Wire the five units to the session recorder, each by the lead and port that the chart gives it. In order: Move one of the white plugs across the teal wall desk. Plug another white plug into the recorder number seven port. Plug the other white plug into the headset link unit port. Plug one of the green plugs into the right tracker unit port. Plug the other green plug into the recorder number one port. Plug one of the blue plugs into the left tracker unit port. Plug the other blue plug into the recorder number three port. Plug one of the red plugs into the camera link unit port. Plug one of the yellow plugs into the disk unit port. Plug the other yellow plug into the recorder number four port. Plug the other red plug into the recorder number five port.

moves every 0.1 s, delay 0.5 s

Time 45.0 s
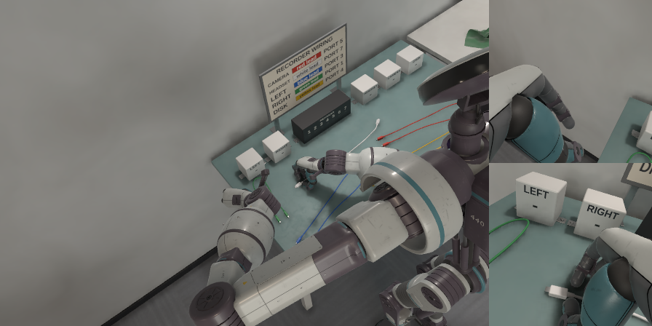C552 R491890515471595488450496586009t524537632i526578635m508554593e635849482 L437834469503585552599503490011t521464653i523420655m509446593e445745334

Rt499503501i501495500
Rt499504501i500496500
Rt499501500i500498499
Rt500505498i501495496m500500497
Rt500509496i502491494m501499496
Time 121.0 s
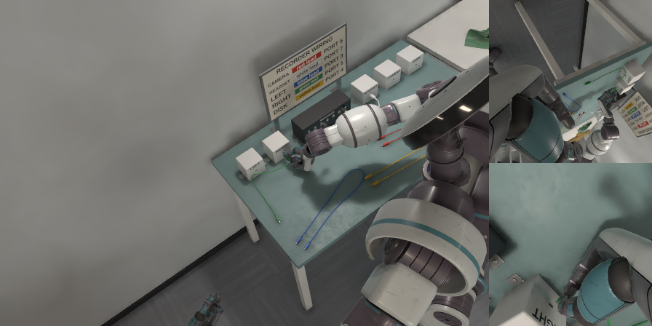C552 R480878540423538550527592471000t524545653i524569655m509555579e620812538 L416835377551459575480409464011t521464653i523420655m509446593e476783279

R495500502505500493500i502490497
R497501501503501496500t501511497i502488496m500499501
R498501501501501498500t501509498i501490497
R498500501i501491497
R498500501
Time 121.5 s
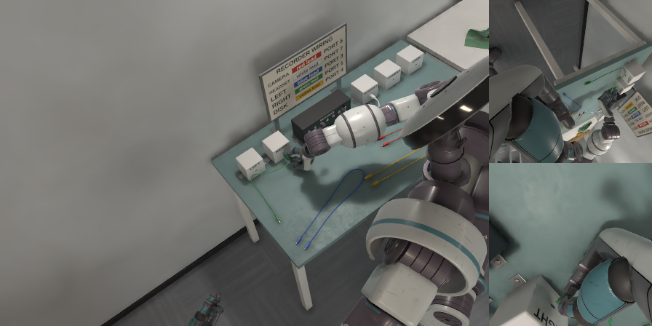C552 R480878540424540551530592474000t524545653i524570655m509556578e619812538 L416835377551459575480409464011t521464653i523420655m509446593e476783279

R498501500
R498501500
R498501500i502490497
R498501501t501512496i502488496
R498501503t501513495i502486495
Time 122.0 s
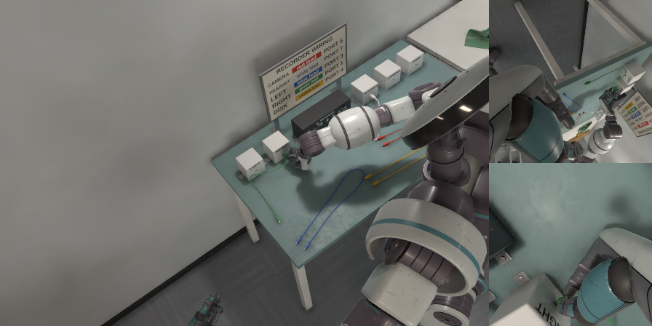C552 R479878541427542553535591477000t524545654i524570655m509555579e613813537 L416835377551459575480409464011t521464653i523420655m509446593e476783279

Rt501515495i502484494
Rt501516494i503483493
Rt502518494i504481493
Ri503481493
R499500501
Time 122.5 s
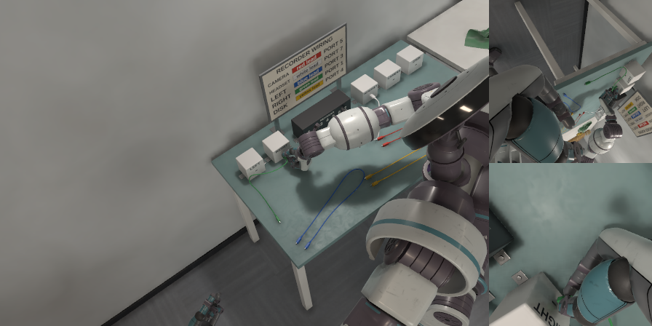C552 R478879541427542553535591477000t524546653i525569655m509555579e613814537 L416835377551459575480409464011t521464653i523420655m509446593e476783279

R500500499
R502500496
R504500494t502516495i503484494
R505499494t501510497i502490496m500501499
R504498495t501508498i501492497
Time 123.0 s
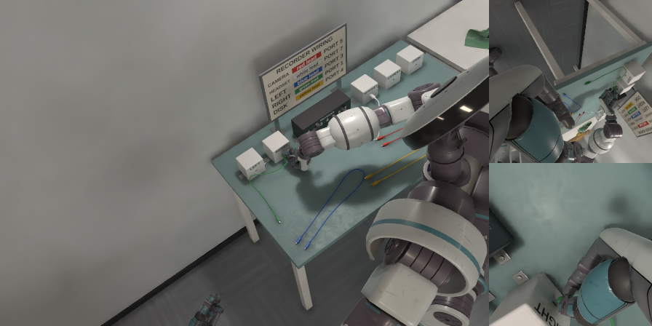C552 R478879541427542553536591477000t524546653i524569655m509555579e613813537 L416835377551459575480409464011t521464653i523420655m509446593e476783279

R503499496
hold
R500500499
hold
hold
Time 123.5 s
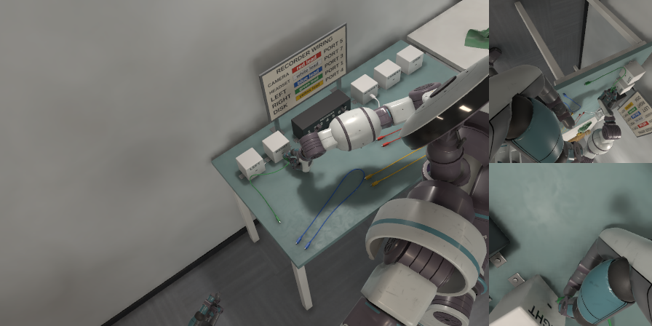C552 R480878539427542553535591477000t524545653i525569655m509556578e614814537 L416835377551459575480409464011t521464653i523420655m509446593e476783279

R501500500499499502500
R501500501499498504500
R503500502498498508500t501510497i501491497
R504500502497497512500t501509497e526498499
R505500502496496514500t501510497
R504500501495495514500t501512496i502489496
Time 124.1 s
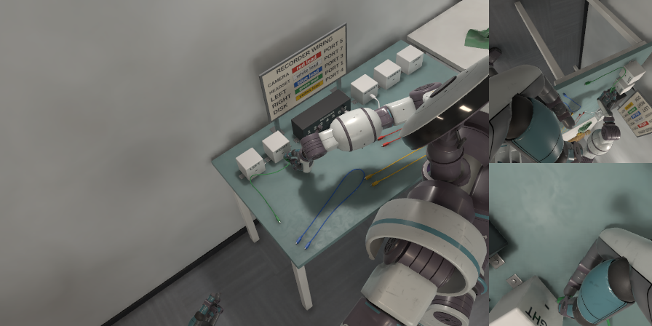C552 R480878538426542553535591477000t524545654i524569655m509556578e614814537 L416835377551459575480409464011t521464653i523420655m509446593e476783279

R504500502496495513500t501514496i502487495
R502500503497496511500t501515495i502485494
R500500504498498508500t502517495i503483494
R499501504499499504500t502515495i503485495
R498501504500499502500t501513496i502487496
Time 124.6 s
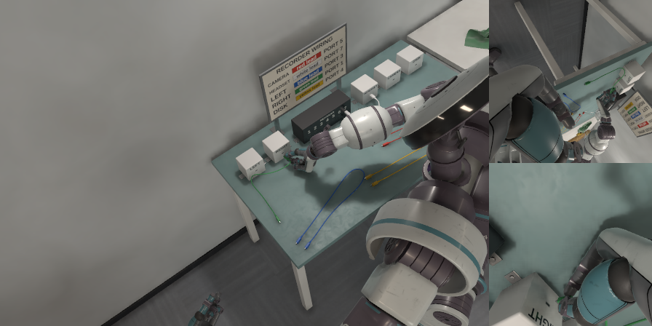C552 R481878538417530547519594473000t524545653i524569655m509556578e624813537 L416835377551459575480409464011t521464653i523420655m509446593e476783279

Rt501508498i501491497
hold
R500500501
hold
R500500500
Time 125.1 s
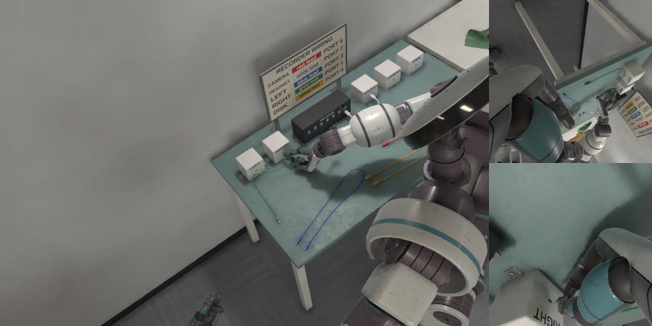C552 R481877540412520543507595470000t524545653i525569655m509556578e632811537 L416835377551459575480409464011t521464653i523420655m509446593e476783279

R500500500
R501501503500500499500
R502502506501500498500
R501501505501500498500
R499500503
R498500501
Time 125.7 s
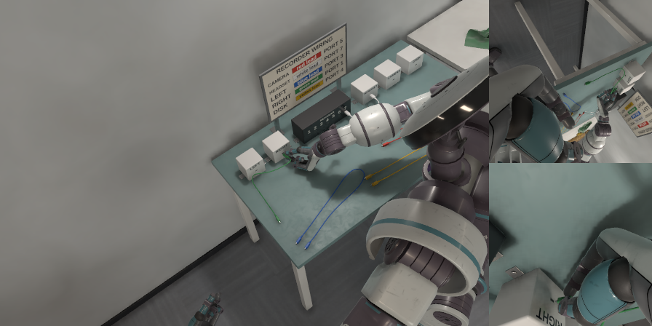C552 R481877540411519542507595470000t524544654i524569655m509556578e632811537 L416835377551459575480409464011t521464653i523420655m509446593e476783279

R498501500
R498501500
R498501500
hold
R498501501t501512497i502490497m500499501
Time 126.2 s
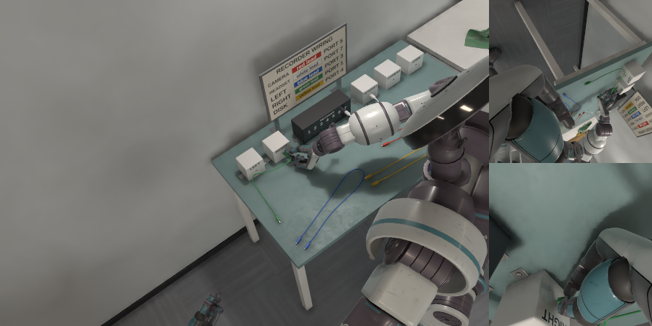C552 R481878542412521542509595471000t524544654i524569655m509556578e631810538 L416835377551459575480409464011t521464653i523420655m509446593e476783279

R498501502t501514496i502488496
R498501502t501515495i502486495
R498501502t502516495i503483494
Rt502518494i503482493
Ri504481492
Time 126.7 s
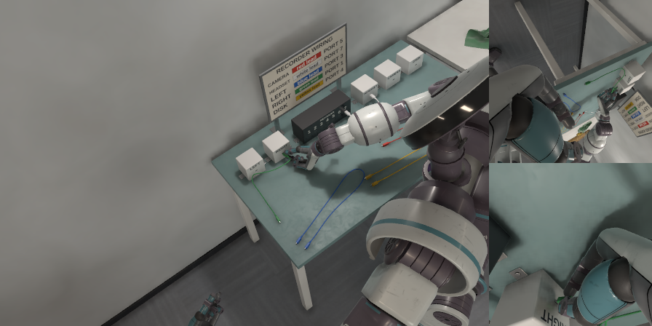C552 R480878542412521542509595471000t524544654i525569655m509556578e631810538 L416835377551459575480409464011t521464653i523420655m509446593e476783279

Rt503518493i503481492
hold
R498501503501500499500
R497501503502500498500
R497501504500500500500
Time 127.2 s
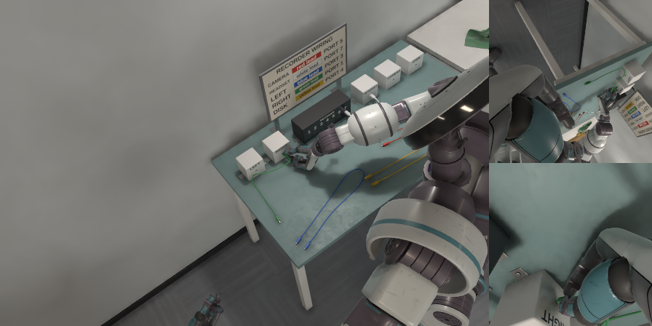C552 R480879542412521542509595471000t523546654i524569655m509555579e630810538 L416835377551459575480409464011t521464653i523420655m509446593e476783279

R497501505498500503500
R497502506497500505500
R497501505496500506500
hold
hold
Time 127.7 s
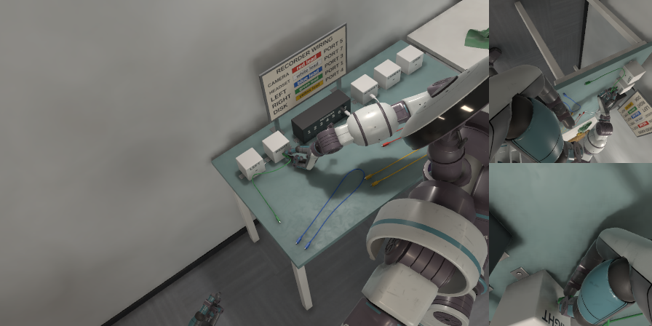C552 R480879543412522542510596472000t523545653i525569655m509555579e630810538 L416835377551459575480409464011t521464653i523420655m509446593e476783279

hold
R498500501
R500500498
R502500496
R504499494t503515495i502484494
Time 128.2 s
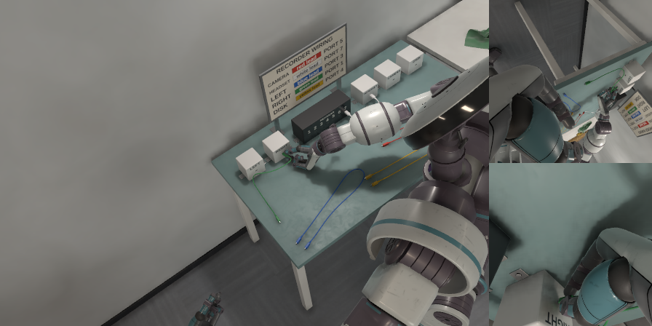C552 R480879543411517541503595468000t523546653i525569655m509555579e632810537 L416835377551459575480409464011t521464653i523420655m509446593e476783279

R505499494t503514496i502486495
R504499495t501508498i501492497m500501499
hold
hold
R499499500
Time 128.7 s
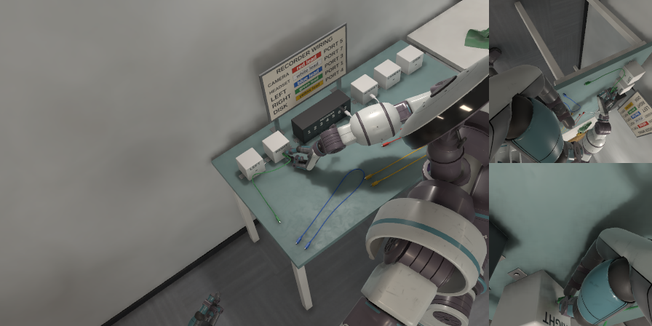C552 R480879542411517541503595468000t523545653i525569655m509555579e632810537 L415835377551459575480409464011t521464653i523420655m509446593e476783279

hold
hold
hold
R500500499500502499500
R500500498501504498500
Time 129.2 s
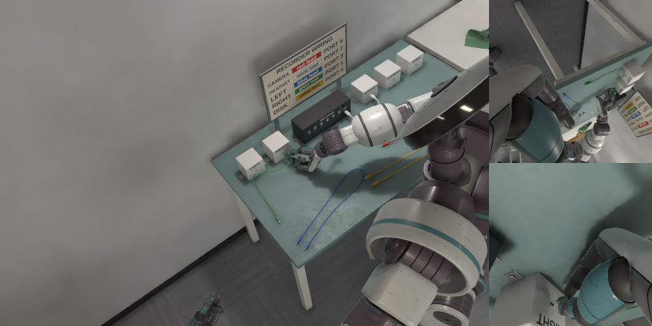C552 R482879541411517542503595468000t524545653i524569655m509556578e634810537 L416835377551459575480409464011t521464653i523420655m509446593e476783279

R499499496503506496500
R499498495505508495500e490519486
R498498495505509495500t502510497i502491497
R498499497504509495500t502512497i502489497m500499501
R497498501503506497500t502514496i502487496
R497500502t502515495i502484494
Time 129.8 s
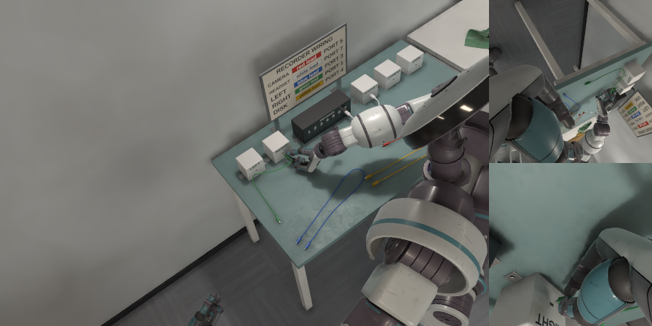C552 R482879540413519545504595469000t524545653i524569655m509556578e633812536 L416835377551459575480409464011t521464653i523420655m509446593e476783279

R498501503501502500500t502513496i502486495
R498500502t501508498i501491497m500500499
hold
hold
Ri501492497
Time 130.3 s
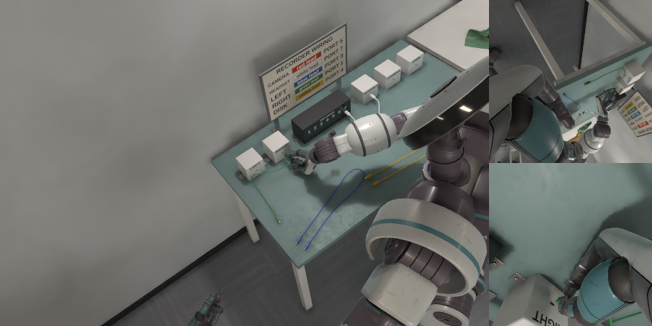C552 R481878539421522557508596474000t524545653i525569655m509556579e628819531 L415835377551459575480409464011t521464653i523420655m509446593e476783279

hold
hold
R501499499
R503498496
R505497492500500499500
R507496489500499499500
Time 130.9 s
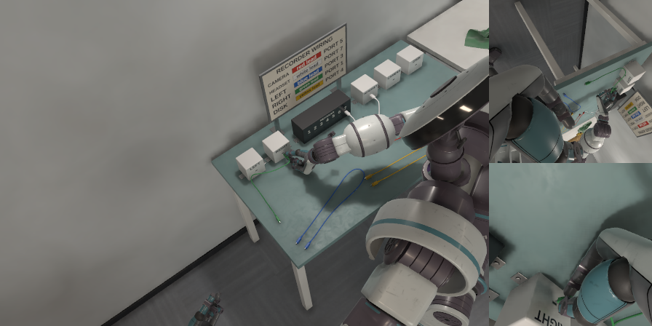C552 R481878540421521558508597475000t524544654i524569655m509556578e627820530 L416835377551459575480409464011t521464653i523420655m509446593e476783279

R508494488502499497500
R508492489503498494500
R505491491505497491500t501510497i501490497
R503490493507496488500t502512496i502488496m500500501
R502490495508496485500t502514495i502486495
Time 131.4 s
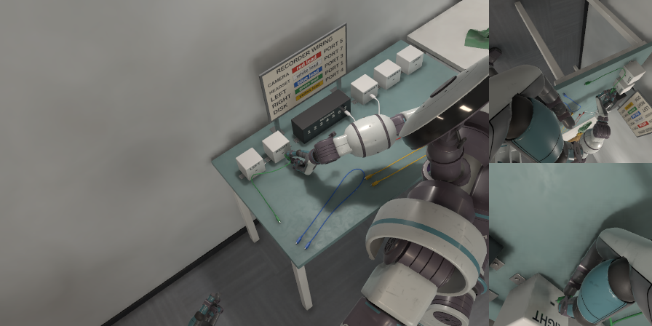C552 R482877538421522558508596475000t524545654i524569655m509556578e627820530 L416835377551459575480409464011t521464653i523420655m509446593e476783279

R501490496509496484500t502515495i503485494
R501491495509496484500t502517494i503483493
R501493495509496484500t502519494i503481493
R501495496509496484500
R501496496510496484500
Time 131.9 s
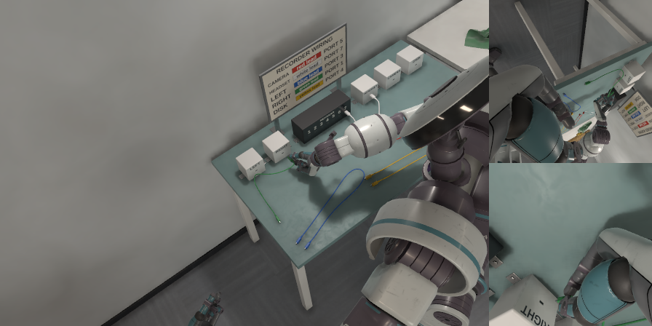C552 R486873533422529556524596484000t524545653i524569655m509555578e623817533 L416835377551459575480409464011t521464653i523420655m509446593e476783279

R501498495510496484500
R500499495509496484500
R500499496509496484500
R500499496509496484500e476502495
R501499495509496484500
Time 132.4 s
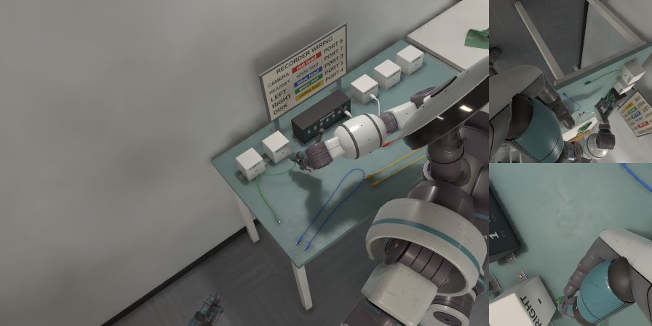C552 R487869530427541555549587501000t524546653i524569655m509556579e614816535 L416835377551459575480409464011t521464653i523420655m509446593e476783279

R501499495509496484500
R501500496510496484500
R500500495509496485500
R500500496507497488500
R500501497505498491500e483493501
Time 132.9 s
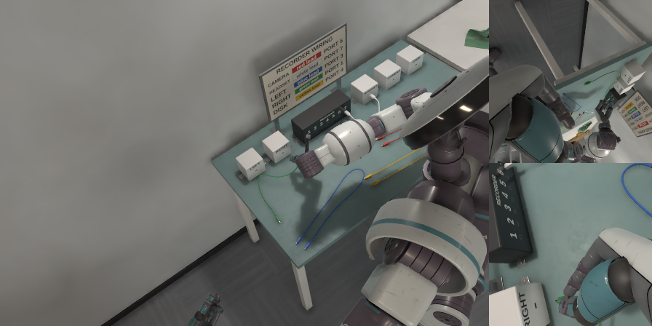C552 R488869528436551557571568519000t524546654i524569655m509556579e601816534 L416835377551459575480409464011t521464653i523420655m509446593e476783279

R498502495504498493500t502516495i503484494m500500499e475480510
R498501495503498494500t502514496i503486495e465463519
R501502498504498492500t502516494i503483493e458452521
R503504499506498488500t502518493i503481492e450450514
R503508496507497485500t502519493e445454504
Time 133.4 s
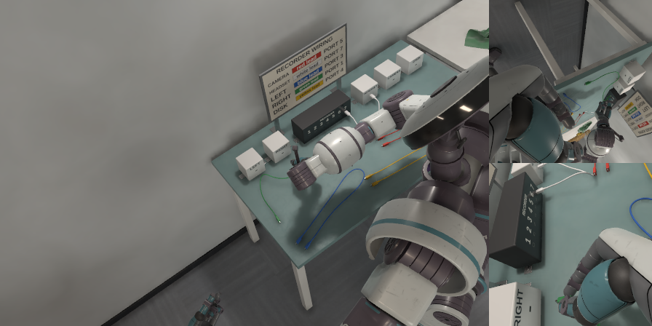C552 R489869525447559561585541535000t524546654i524569655m509556579e588815533 L416835377551459575480409464011t521464653i523420655m509446593e476783279

R502511494507497485500i503482493e447464494
R502511495506498486500e456475488
R502512496505498489500e469488487
R501514497503499492500e479497489
R501515498t502518494i503483493e486500491
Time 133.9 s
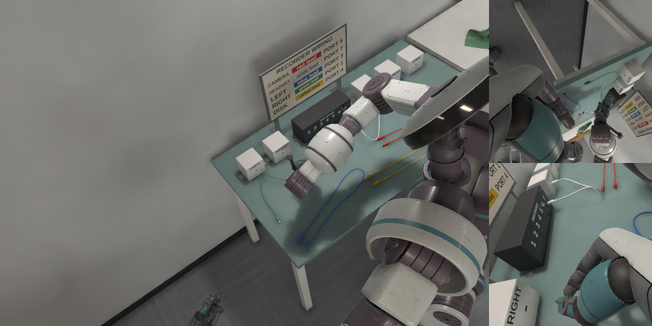C552 R489871524452560564587526541000t524545653i525568655m509556578e571797540 L416835377551459575480409464011t521464653i523420655m509446593e476783279

R500513500500500498500t502516495i503484494e491500493
R499512500i503485494
R501514499t501513496i502488496
R500511499t501509497i501492497
R500508500
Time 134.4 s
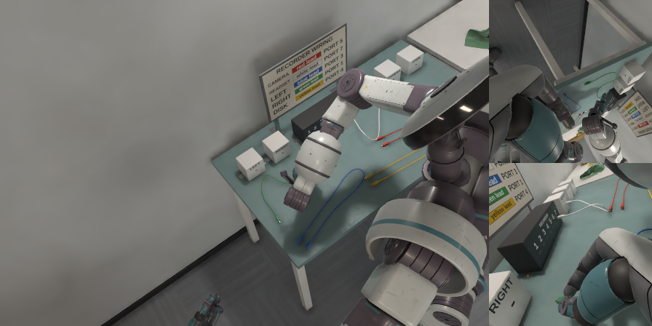C552 R491877522461561569588502548000t524545653i525568655m509556578e551786536 L416835377551459575480409464011t521464653i523420655m509446593e476783279

R500506500t501509498
R500504500
hold
Ri501491497
Rt501511496i502489496
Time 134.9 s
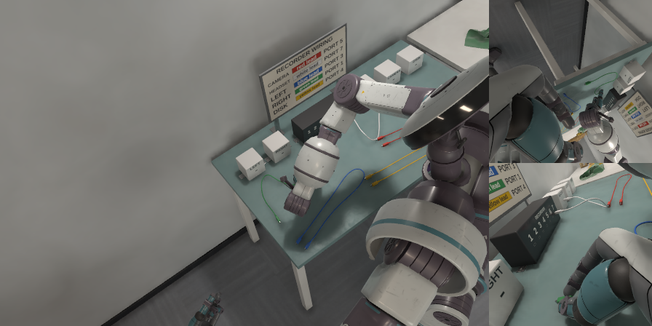C552 R490884522462562569588500548000t524545653i525569655m509556578e548788533 L416835377551459575480409464011t521464653i523420655m509446593e476783279

Rt501513496i502487496
Rt500509497i501491497
Rt500502500i500498500
Rt500499500i500501500
Rt500499500
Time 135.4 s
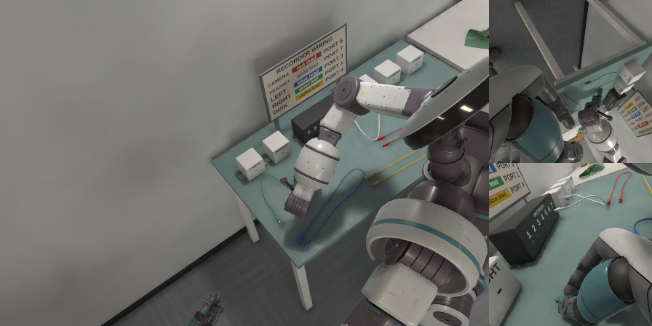C552 R491886521462562569588500548000t524545654i525569655m509556578e548789532 L416835377551459575480409464011t521464653i523420655m509446593e476783279

Rt500499500i500501499
Rt500499500
Rt500496500i499504500
Rt499493499i499508500m500499505
Ri499508500
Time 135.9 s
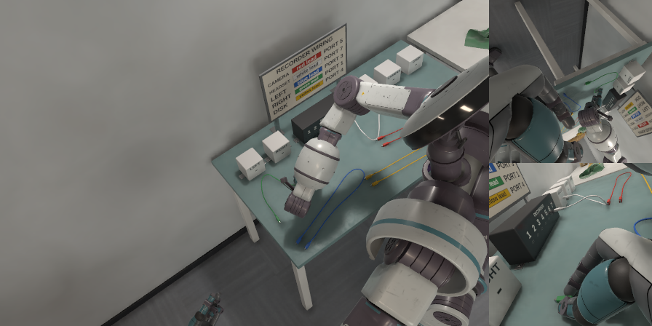C552 R491886522462562569588500548000t524544654i524570655m509555578e548789532 L416835377551459575480409464011t521464653i523420655m509446593e476783279

Rt498496500m500499509
Rm500500505
Rm500500503
Rm500500503
Rt498500500
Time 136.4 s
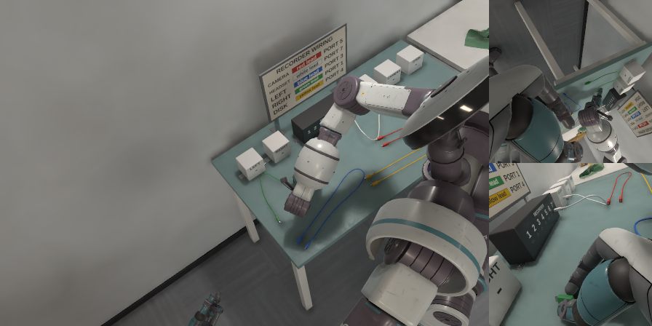C552 R490886522462562569588500548005t524540654i524575655m509555579e548789532 L416835377551459575480409464011t521464653i523420655m509446593e476783279

Rm500500503
Rm500500503
R500500500
R500497500m500501502
R500494499t497499499
R501489495t499499499
R502486489t501500500e490487500
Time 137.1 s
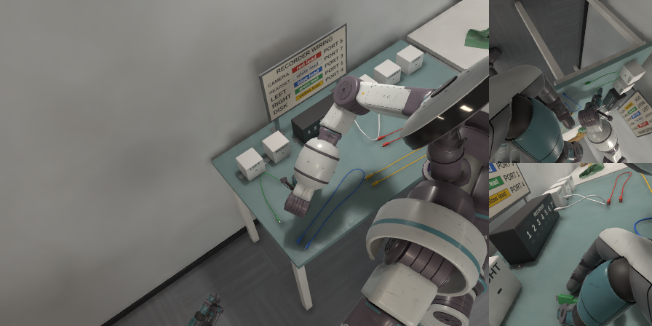C552 R490886522462562569588500548010t522536653i523580655m509554591e548789532 L416835377551459575480409464011t521464653i523420655m509446593e476783279

R503485481e484485496
R503486475e483489493
R505488471e480489489
R505488473e477486488
R503490480e481487489
R503496487e488493492
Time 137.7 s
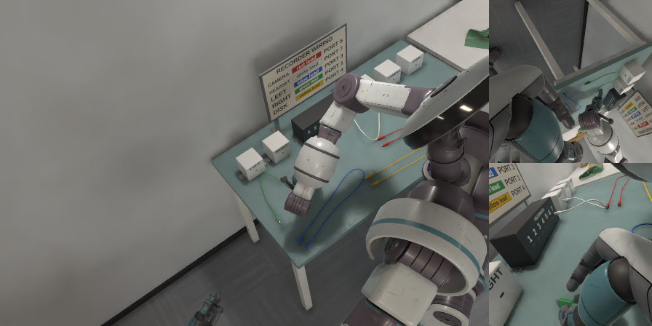C552 R491882519462562569588501548012t520536653i523580655m509555593e547786533 L416835377551459575480409464011t521464653i523420655m509446593e476783279

R501498495e494497496
hold
hold
hold
R499502504500501500500
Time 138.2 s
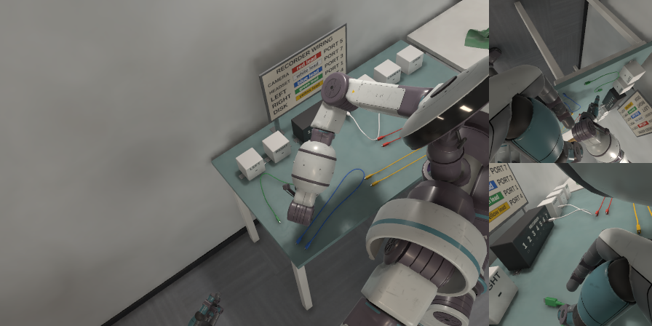C552 R493875505462562569588501548011t521536653i523580655m509555593e536778527 L416835377551459575480409464011t521464653i523420655m509446593e476783279

R497505509500502500500
R495508517500504500500
R494510523500506500500
R493513526500506500500
R493513525500505501500
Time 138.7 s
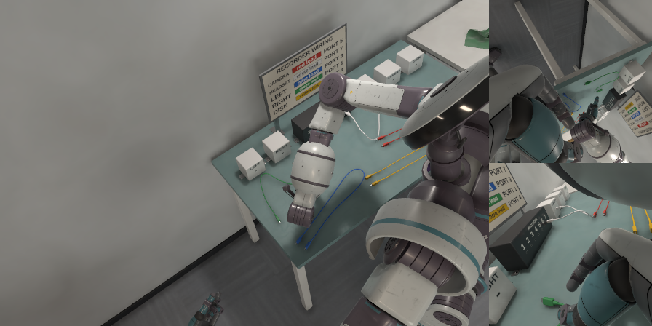C552 R493874505462562569588500548011t521536653i523580655m509555593e535778527 L416835377551459575480409464011t521464653i523420655m509446593e476783279

R495513519500504501500
R497513513500503500500
R499512506
R499511502
R500508500
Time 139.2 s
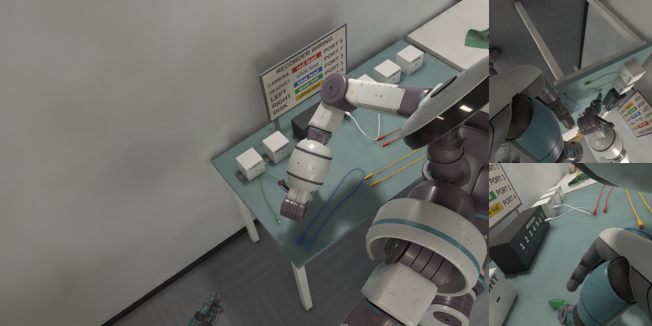C552 R491879515468562572591500540011t521536653i523580655m509555593e537779528 L416835377551459575480409464011t521464653i523420655m509446593e476783279

R500506499
Rt497499500
hold
Rt495498500
hold
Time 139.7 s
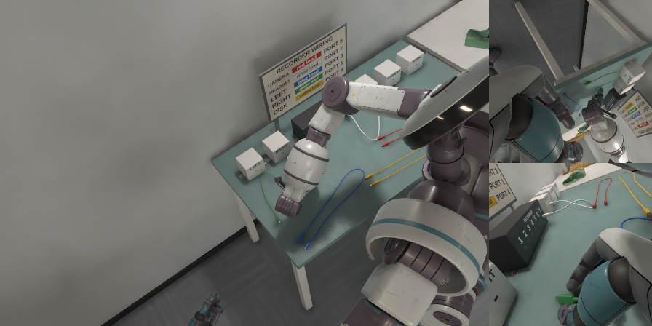C552 R489886521471561574593500536011t523537653i523580655m509555593e538783527 L416835377551459575480409464011t521464653i523420655m509446593e476783279

Rt497502500i500498500
Rt497507498i500493498m500500497
Rt498512497i501488497m500499496
Rt498513497i501488497m500500496
Rm500500496
Rt497508498i501495499m500500496
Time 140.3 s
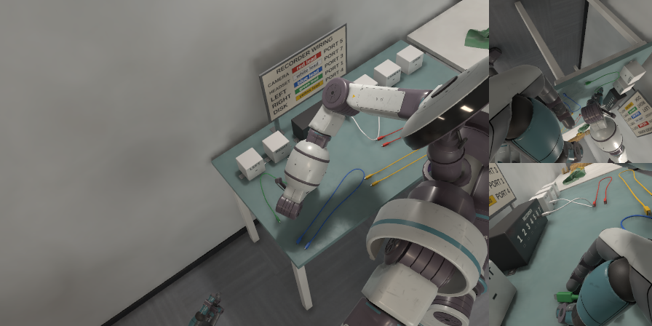C552 R489886521471561574593501536010t524537653i524580655m509555593e537783527 L416835377551459575480409464011t521464653i523420655m509446593e476783279

Ri501494498m500500496
Rt497509497i501493498m500500496
Rm500500496
Rm500500496
R501500501i501493498
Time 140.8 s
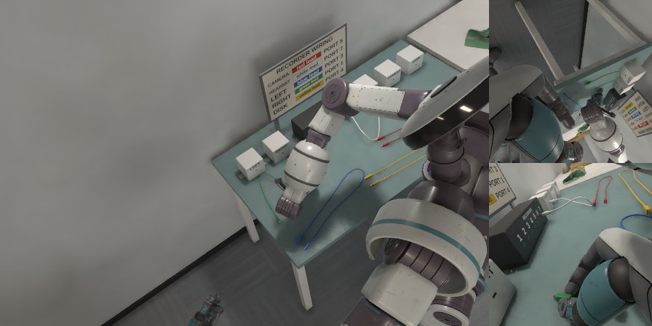C552 R489887520471561574593501536000t525545652i524571653m509555587e537783526 L416835377551459575480409464011t521464653i523420655m509446593e476783279

R501497501m500501498
R501491500
R501485500499500500500t501507499i501495499m500501499
R500480501498500502500t502502500i500499500
R500478503498500504500t502501500i499500500
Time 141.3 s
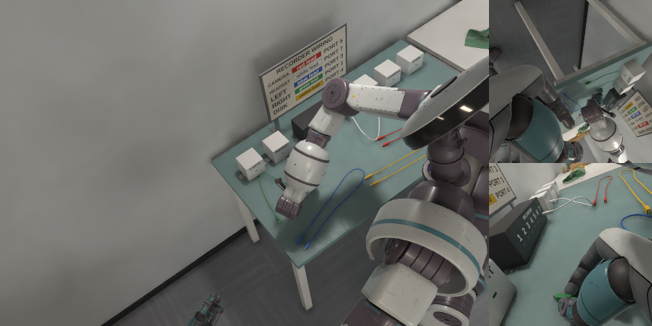C552 R489887521471561573593501536000t525545652i525571653m509555580e537783526 L416835377551459575480409464011t521464653i523420655m509446593e476783279

R500477504496500507500t501502500i500498500
R499478505494500510500m500500501
R499479507492500513500t501504499i500497499
R499480507491500514500t501503499e524479525
R500482507491500515500t502505499i501496499e525480524
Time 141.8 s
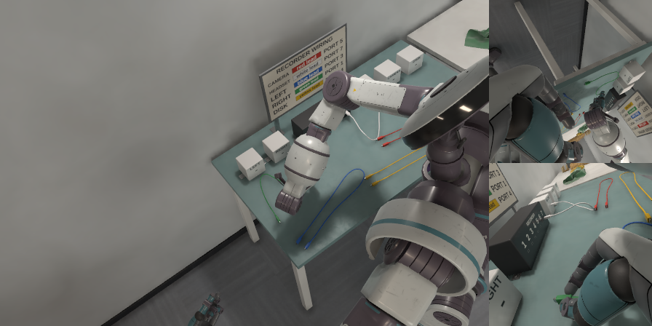C552 R489879521470562572593503536000t523545652i524572653m509556579e539779530 L416835377551459575480409464011t521464653i523420655m509446593e476783279

R499486507491500515500t501504499i500497499
R499491507491500515500t501505499i500496499
R499494507491500515500
R500498506491500515500t502506499i501495499m500500499
R500500506491499515500t502507498i501493498
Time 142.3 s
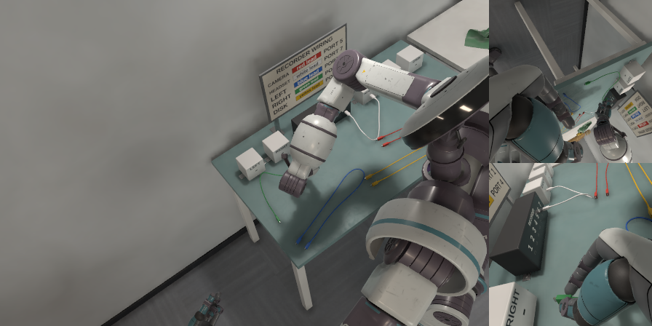C552 R488868524456563564590528534000t523545652i524572654m509556580e549769542 L416835377551459575480409464011t521464653i523420655m509446593e476783279

R500501506491499516500t502508497i501492497
R500501506491499516500t502510497i501491497
R500502506491499515500t502511496i501490497
R500502506491499515500
R500502506491499515500
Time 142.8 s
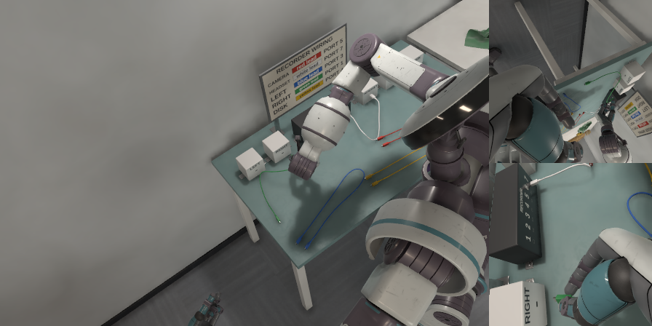C552 R487864527439557555578557527000t523546653i524571654m509556579e564763552 L416835377551459575480409464011t521464653i523420655m509446593e476783279

R500502506491499516500t503511497i502489497
R499504506491499516500
R499507507491499515500
R499512508491499515500t502513496
R498517509491499515500
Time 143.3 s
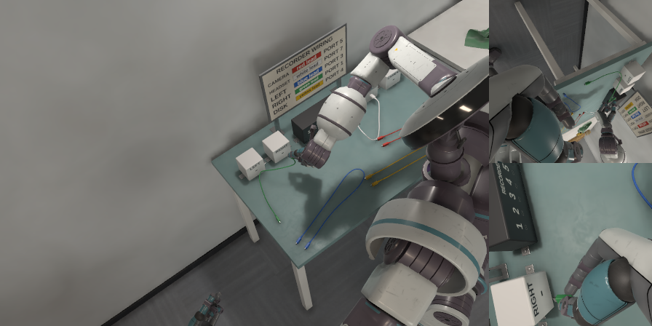C552 R486864529424546546558580516000t524546652i524571654m509556579e582764558 L416835377551459576480409464011t521464653i523420655m509446593e476783279

R498521509492499513500
R498520508494499511500
R499517506496499507500
R500512503497499504500
R500506502
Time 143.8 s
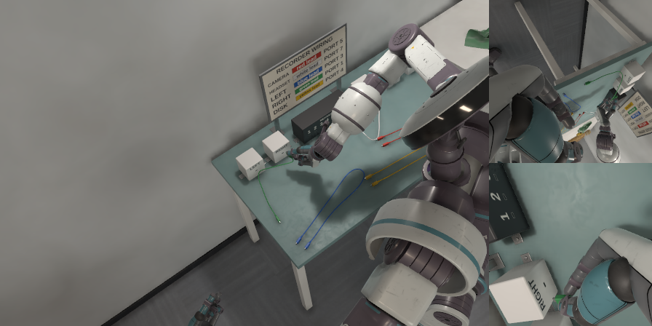C552 R484867533413529539532595502000t524546653i525570654m509556579e599767560 L416835377551459575480409464011t521464653i523420655m509446593e476783279

R501503500500500501500t503510497i501491497
Rt502506498i500495498
Rt501505499i500496499
hold
R499501501498501499500m500500501
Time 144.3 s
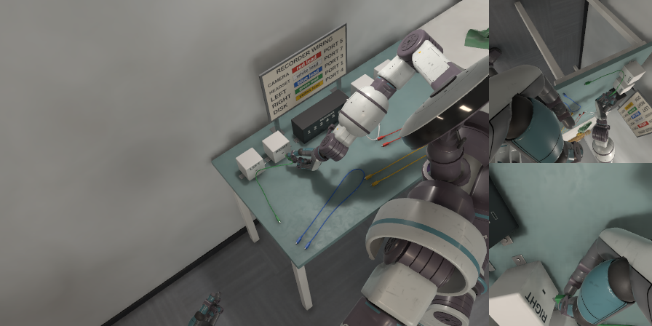C552 R483874536409520536518598493000t524546653i525571654m509556579e606774559 L416835377551459575480409464011t521464653i523420655m509446593e476783279

R497503503496503497500
R495504505493505496500
R493505506492505496500e487491501
R493504506493504496500e488492501
R494503506496503497500t502507498i501493498e492495501
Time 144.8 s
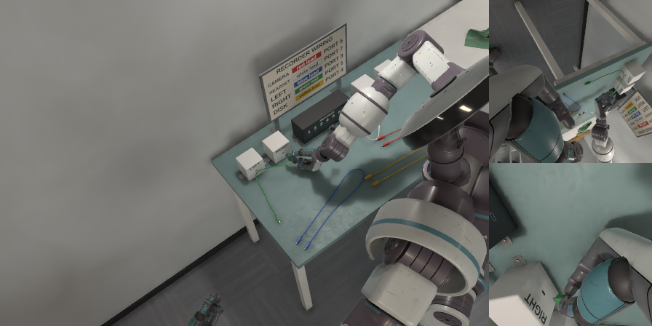C552 R483875536409519537518598493000t524546653i524571655m509556579e607774559 L416835377551459575480409464011t521464653i523420655m509446593e476783279

R497503504t502506498i501495498m500500499
R498500503t501505498
hold
Rm500500501
hold
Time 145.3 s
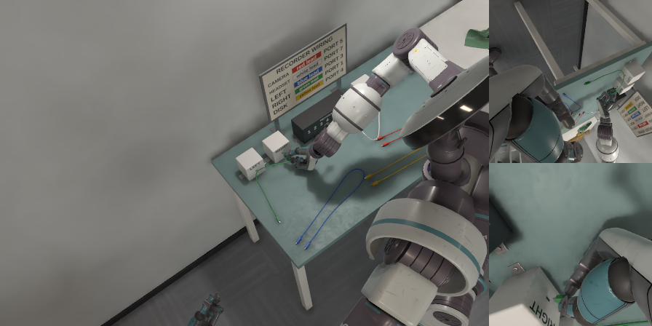C552 R481877539413529541523595480000t524546653i524571655m509556580e602771559 L415835377551459575480409464011t521464653i523420655m509446593e476783279

hold
R499500502
R499501503499500501500
R499501503
R499500502
R498500501
